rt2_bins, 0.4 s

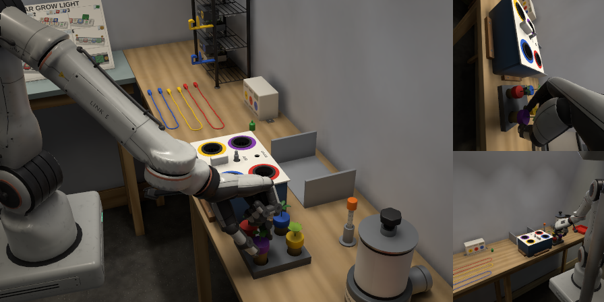R 528 -192 80, 35 -35 -87, 71 70 0, 18, tips 22 38 176, 22 93 178, 9 62 100, -14 57 90, -30 56 80. Base. Camera 303 -970 800, 17 83 -52, 97 -22 -3

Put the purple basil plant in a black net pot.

0 132 149 176 128 128 140 250 127 129 128 128 127 127 128 128 124 128 129 124 127 129 125 128 128 128
